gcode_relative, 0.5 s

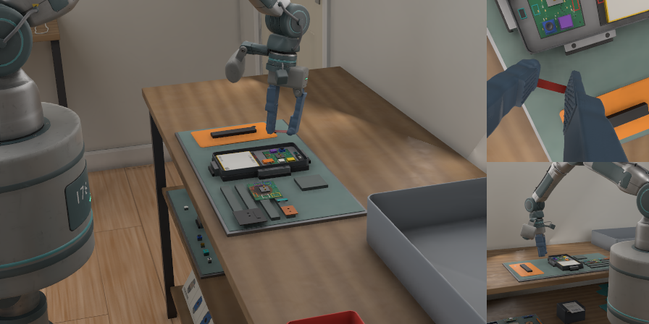R 516 383 57, -14 -14 -98, -96 26 10, 34. Base. Camera 574 -1356 706, -7 92 -39, 100 6 -4

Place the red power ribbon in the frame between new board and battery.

G91 G1 X-1.3 Y-22.4 Z-0.1 A-3.0 B0.1 C-38.4 S32.9
